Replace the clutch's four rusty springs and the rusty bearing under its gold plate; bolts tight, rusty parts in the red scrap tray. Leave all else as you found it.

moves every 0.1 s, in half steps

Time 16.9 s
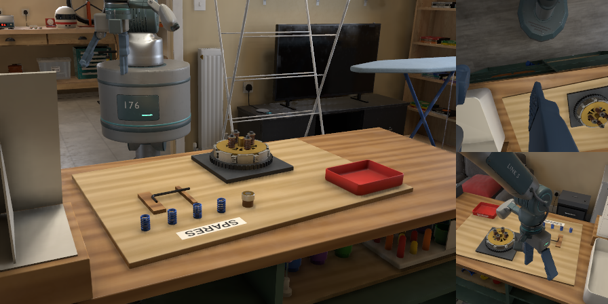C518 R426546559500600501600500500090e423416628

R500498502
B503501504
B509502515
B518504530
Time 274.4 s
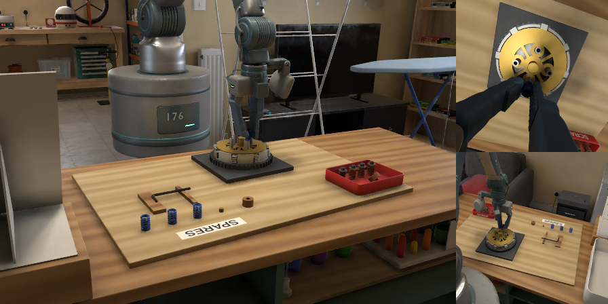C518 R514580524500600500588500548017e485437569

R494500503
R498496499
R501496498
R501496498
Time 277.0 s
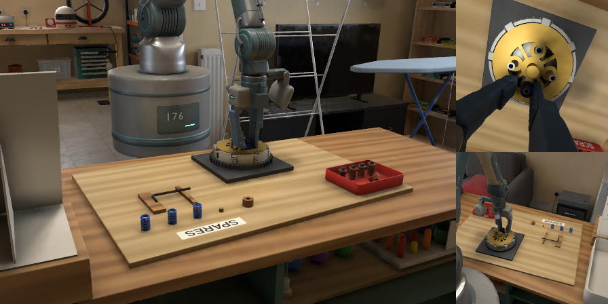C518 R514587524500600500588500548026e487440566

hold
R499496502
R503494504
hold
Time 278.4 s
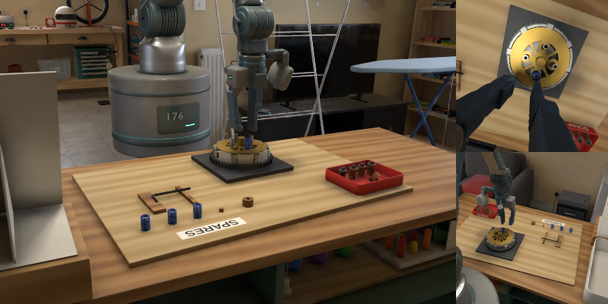C518 R512574517500600500588500548029e482434570

R453500391
R450516388
R451526390
R451534390
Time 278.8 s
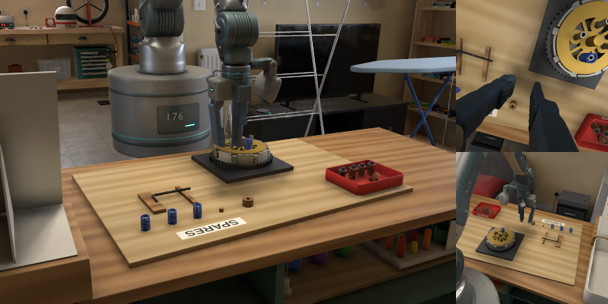C518 R501578493500600501588500548029e476443557

R449538389
R450538388
R452538389
R455536392
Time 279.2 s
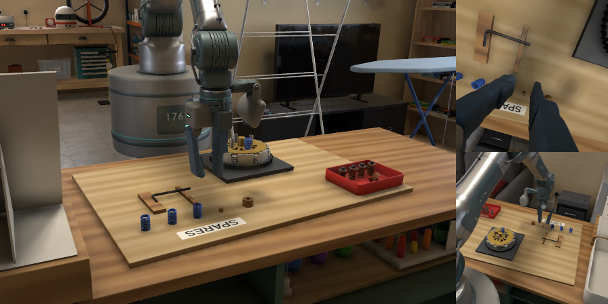C518 R490586468500600501588499548029e471460542

R461530410
R473522437
R484512466
R495502488
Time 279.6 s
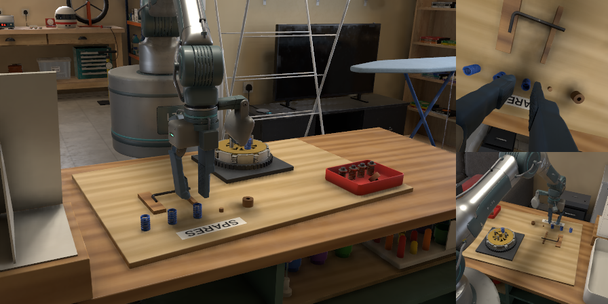C518 R485591456500600501588499548029e467474534

hold
hold
hold
hold
R501514503
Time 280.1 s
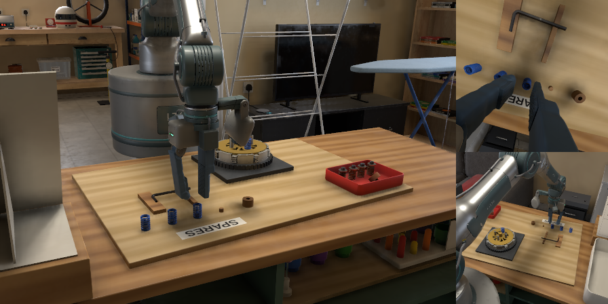C518 R485591456500600500588500548029e467474534

R503530504
R504536505500498500500
R503528504
R498520503
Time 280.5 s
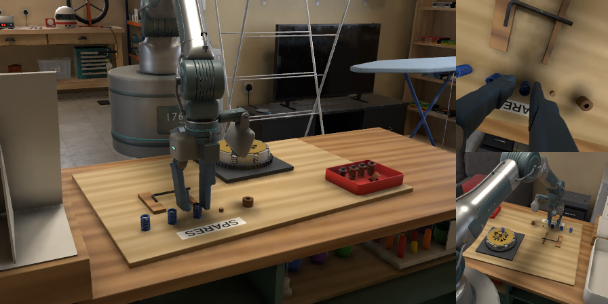C518 R485598456500600500587500549029e468478533

R495512502
hold
hold
R501496503500500500471
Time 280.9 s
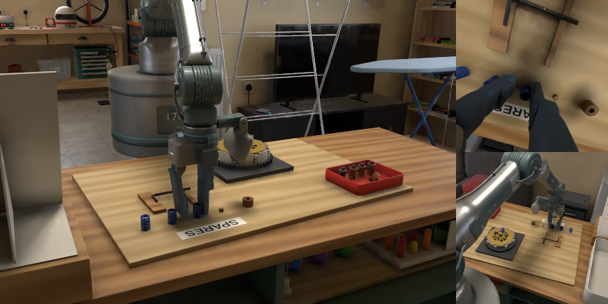C518 R485600456500600500587500549029e468480532

hold
hold
hold
hold
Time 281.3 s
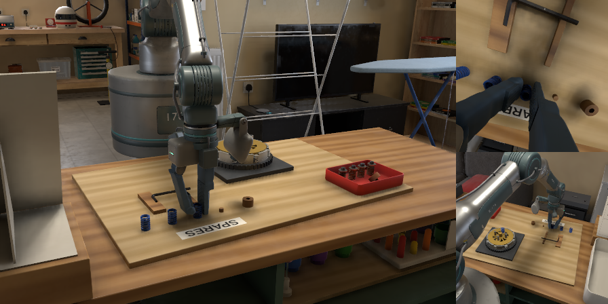C518 R485600456500600500587500549017e468480532

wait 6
R502496504
hold
hold
hold
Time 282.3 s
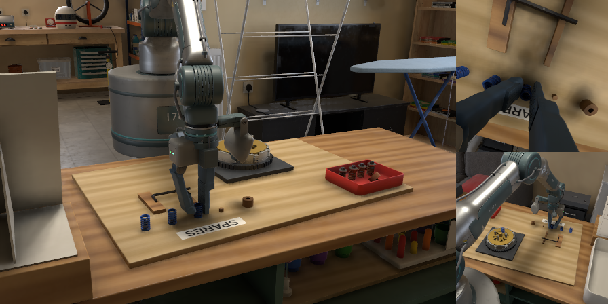C518 R485600456500600500587500549017e468480532

R499476502
R500454504
R504442521
R509446544
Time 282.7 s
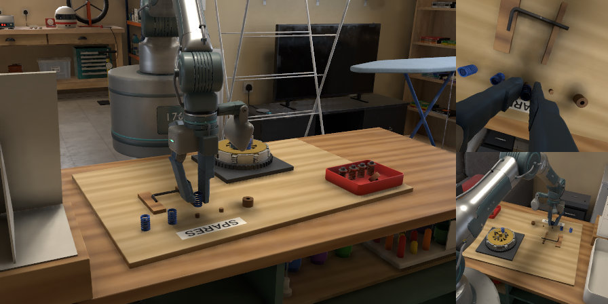C518 R485592457500600500587500549017e467473535

R519450575
R527458603
R529462615
R527462614
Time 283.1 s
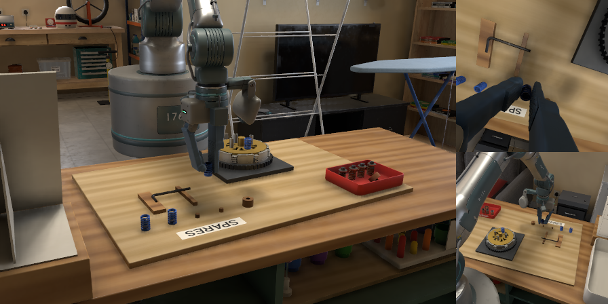C518 R490583477500600499587500549017e470454546

R527462614
R527464614
R529466615
R529468615
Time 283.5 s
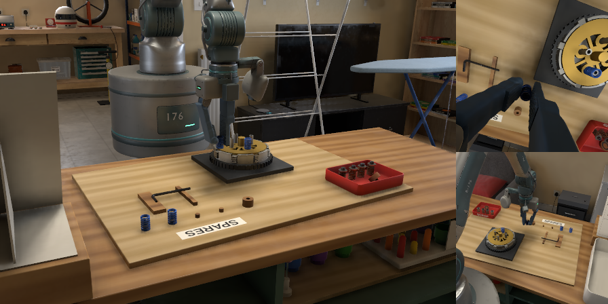C518 R496576501500600499587500549017e473439560

R528478617
R528486617
R529494615
R528498610
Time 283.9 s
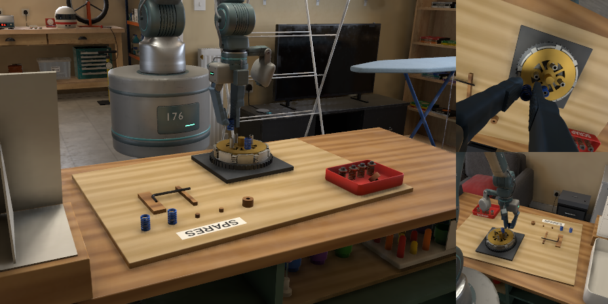C518 R503573526500600499587501549017e476429574

R519500584
R512500553
R505500524
R501498507
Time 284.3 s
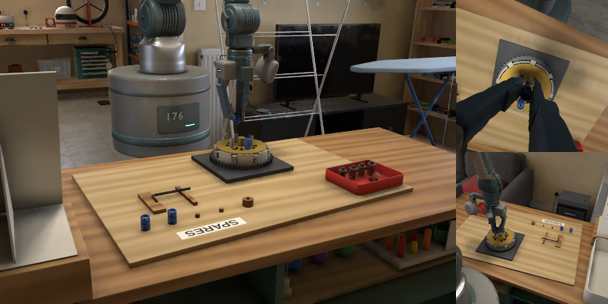C518 R506573539500600500587500549017e478426580

R499498502
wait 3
R497498501
hold
R497498501
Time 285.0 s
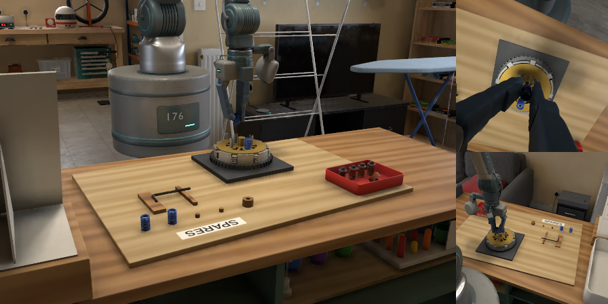C518 R506573539500600500587500549017e478426579

hold
hold
R500512500
R500526500
R500530500498500499500
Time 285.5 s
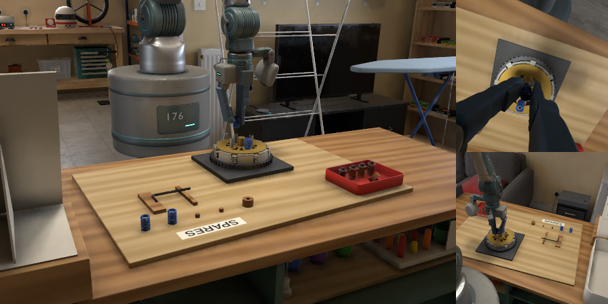C518 R506576539500600500587500549017e480428577

R499526502
R496520502
R497512501
R499504502
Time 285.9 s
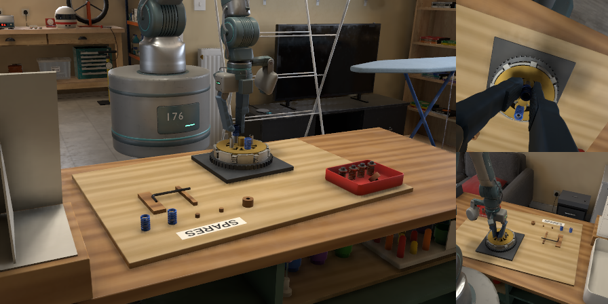C518 R506581538500600500587500549017e482431574

R499500502
hold
hold
R499512502
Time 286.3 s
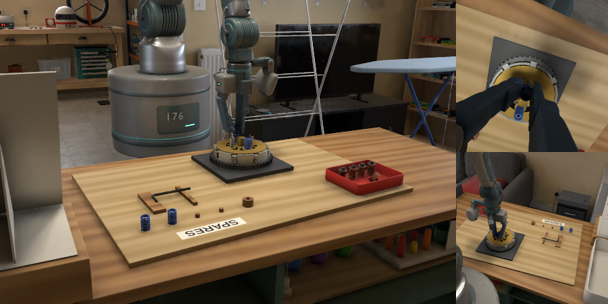C518 R506582538500600499587500549017e482431574

R499524502
R500524500
R499514502
R499506502
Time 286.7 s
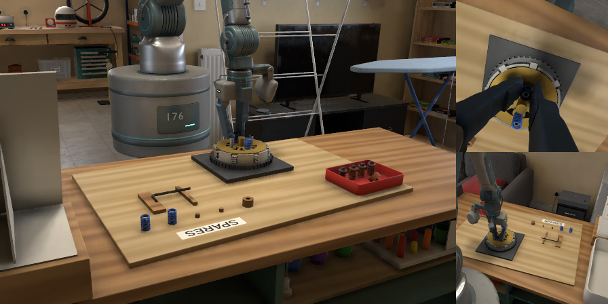C518 R506586538500600499587500549017e484434571

hold
hold
R499502502502500501510
R499502502500500500509
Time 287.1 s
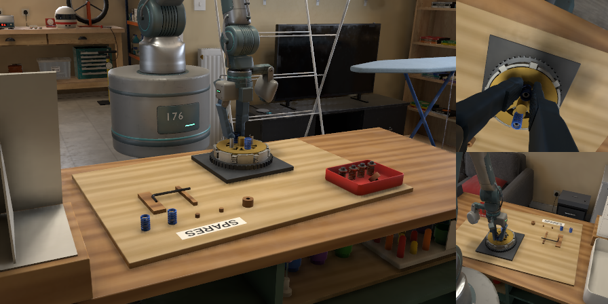C518 R506586538500600500587500549020e484434571

hold
hold
hold
R501496503
R502496504
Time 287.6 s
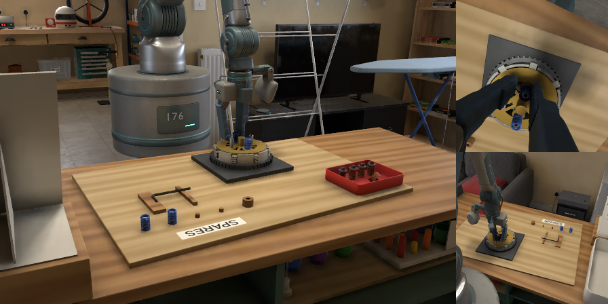C518 R506587539500600499587500549026e484435571

hold
hold
hold
R499476502
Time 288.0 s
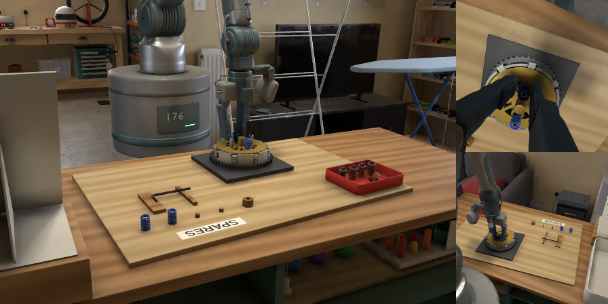C518 R506586539500600499587500549026e484434571

R498452499500500500503
R494440494
R489444480
R480462443
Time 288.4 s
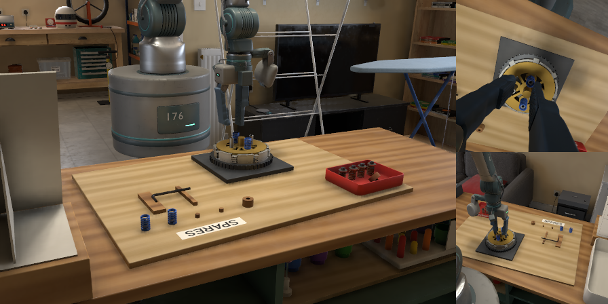C518 R505574535500600499587500549029e479428577

R468482406
R459496390
R457500386
R458508387
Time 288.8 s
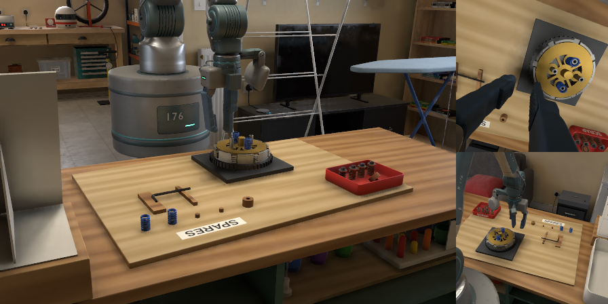C518 R497574511501600500587499549029e473433567

R459516389
R459524389
R461530390
R462532393
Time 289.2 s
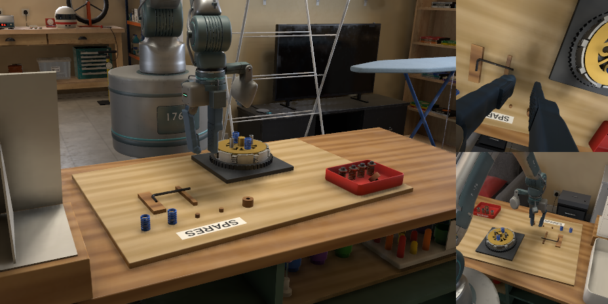C518 R488580487501600501587499549029e469445553

R462530393
R463528391
R463530391
R462530393
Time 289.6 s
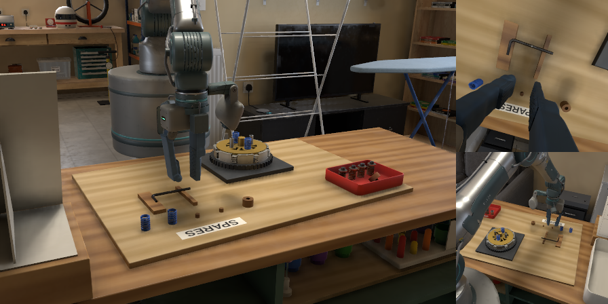C518 R479586463501600501587499549029e464462539

R465528400
R474520425
R485512453
R494504478
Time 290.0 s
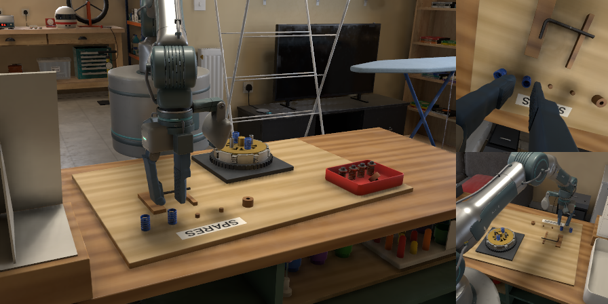C518 R474591448501600500587499549029e461479531

hold
hold
hold
hold
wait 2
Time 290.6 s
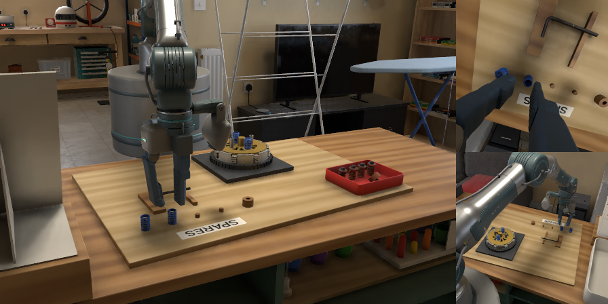C518 R474591448500600500587500549029e461480531

R503496502
hold
hold
hold
R502514505
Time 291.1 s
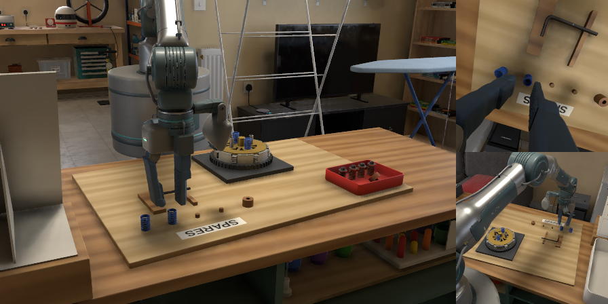C518 R474591447500600500587500549029e461480531

R503530506
R503534506
R502528504
R499518502
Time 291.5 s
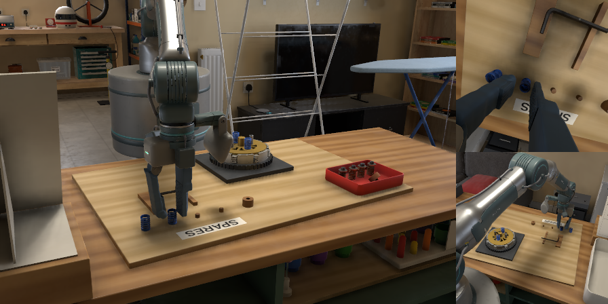C518 R475598448500600500587500549029e462484530

R496512500
R496502500499502502500
hold
R503496504500500500500
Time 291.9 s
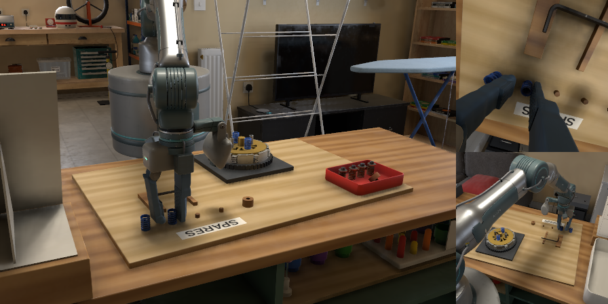C518 R474600447500600500588500548029e461486529

R500498504500500500471
hold
R501496503
hold
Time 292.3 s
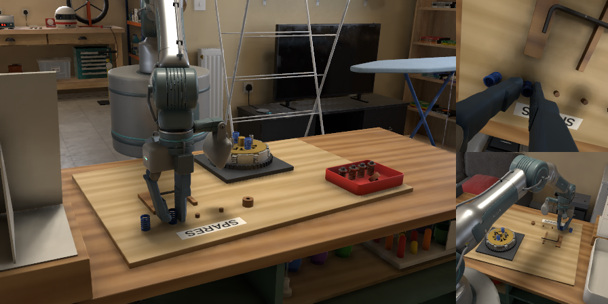C518 R474600448500600500588500548017e461486529

hold
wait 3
R498496504
hold
hold
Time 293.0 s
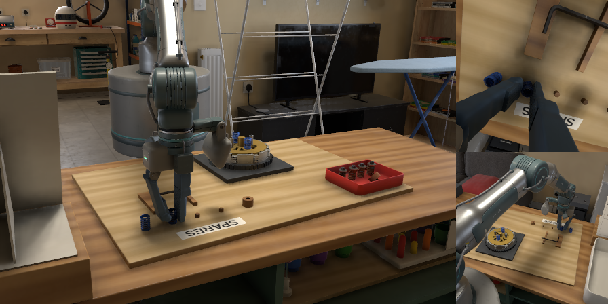C518 R474600448500600500588500548017e461486529

hold
R501474503
R502454505500498500500
R507442520500492500500
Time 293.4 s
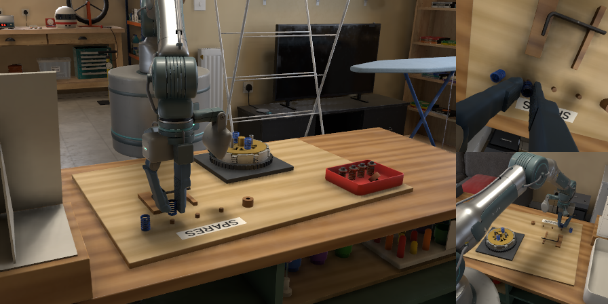C518 R474594448500600500587500549017e461482530

R517448539500482500500
R532454568500466500500
R543464595502452501500
R547468609502448501500
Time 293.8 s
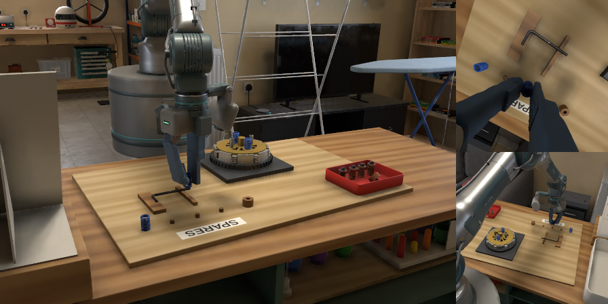C518 R481585464500600499570501572017e465465538

R548468610503446500500
R548468609503446500500
R549468610503446500500
R547468609503444501500
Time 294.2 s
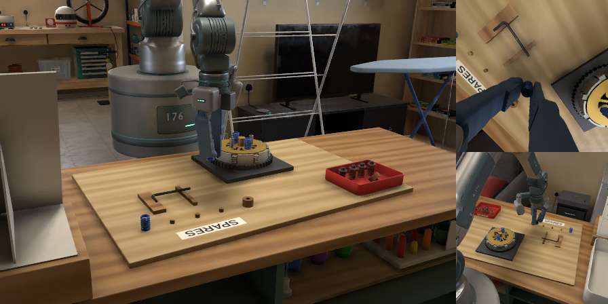C518 R492579487500600499535501594017e470448551

R549468607502444499500
R548470609502446499500
R548474611502446500500
R549482610502446500500
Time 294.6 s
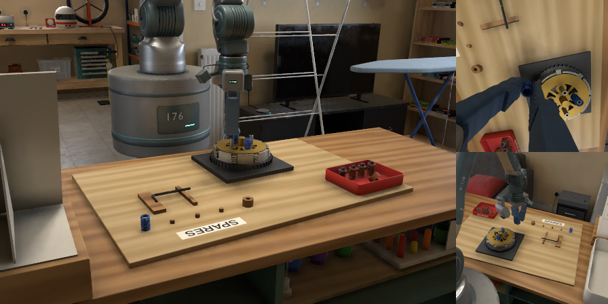C518 R502573511500600499494501600017e475436564

R549490608502446500500
R548496606502448500500
R544498600502452500500
R533500574502464501500
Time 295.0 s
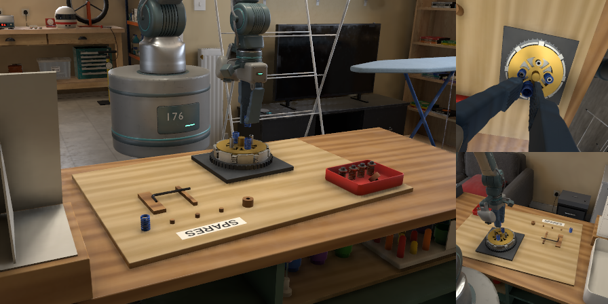C518 R512573533500600499458500591017e481429576

R520498545501476498500
R510498521
R501498507
hold
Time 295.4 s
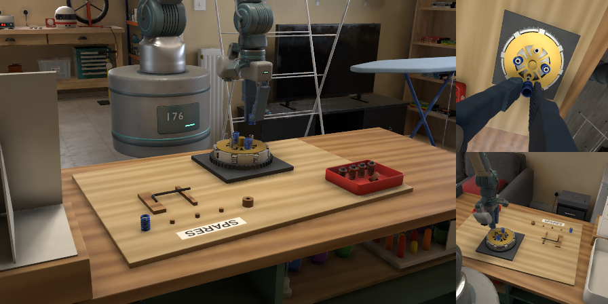C518 R514573536501600500452500587017e482428579

hold
hold
hold
R498498499
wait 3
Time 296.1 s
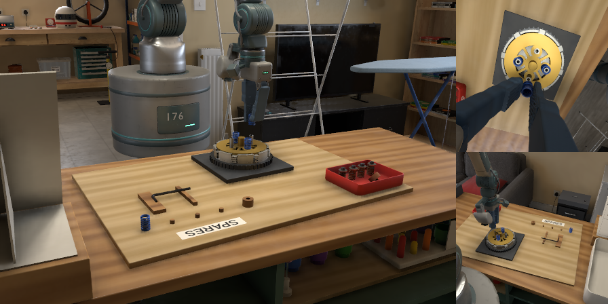C518 R514573536501600500452500588017e482429579

R497512501
R497526501
R500532500
R500526500
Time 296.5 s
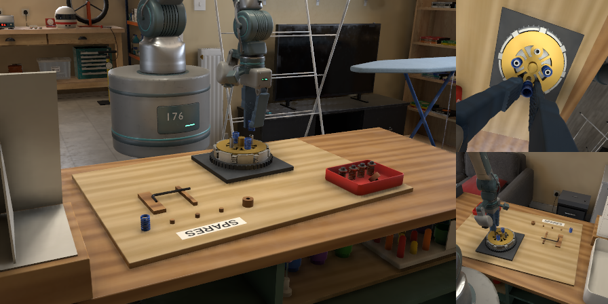C518 R514578536500600500452500588017e484431576

R499518502
R499512502
hold
hold
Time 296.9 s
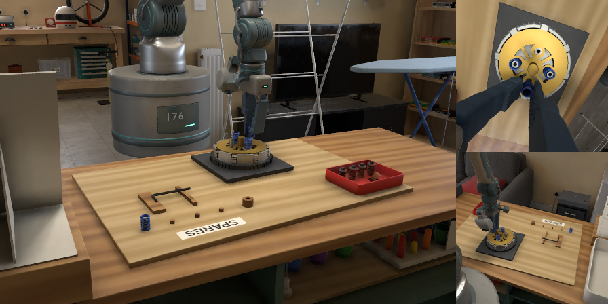C518 R514581536501600500452500588017e486433574

hold
R497512501
R497524501
R499524502
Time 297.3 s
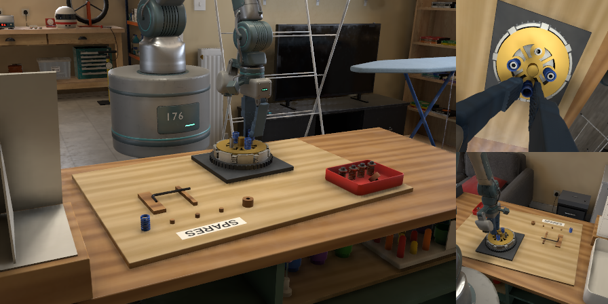C518 R514584536501600500452500588017e487435572

R499514502
R498506503
hold
hold
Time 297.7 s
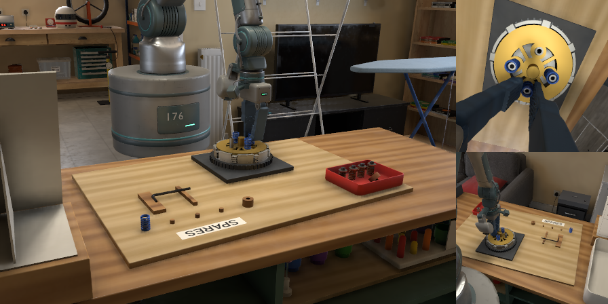C518 R514586536501600500452501588017e488436571

R499500502502500501510
R500498500500500500509
hold
hold
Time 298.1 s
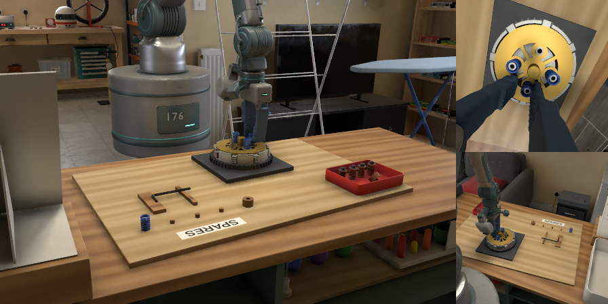C518 R514586536500600500452500588026e488437571

R497498501
hold
R498498503
R497496505
R497496505
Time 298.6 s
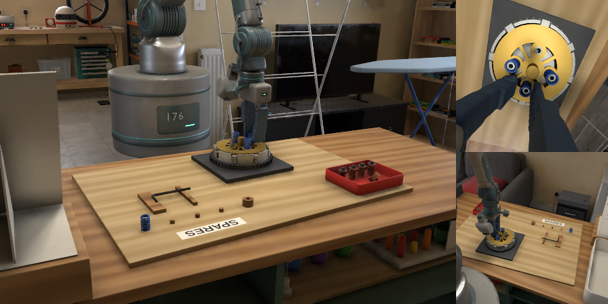C518 R514586536500600500452500588026e488436571

hold
hold
hold
R497476501
R497452501500500500503
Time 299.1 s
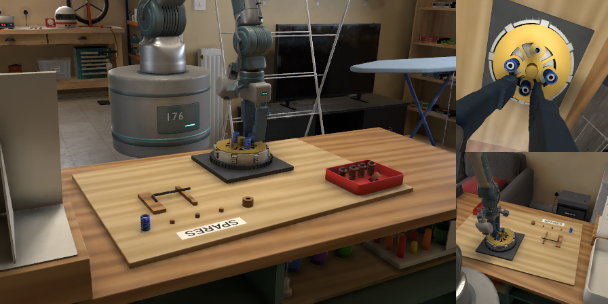C518 R514585536500600500452500588026e487435572

R492440493500504500503
R486444481500510500503
R469464447500524500500
R453484416500538500500
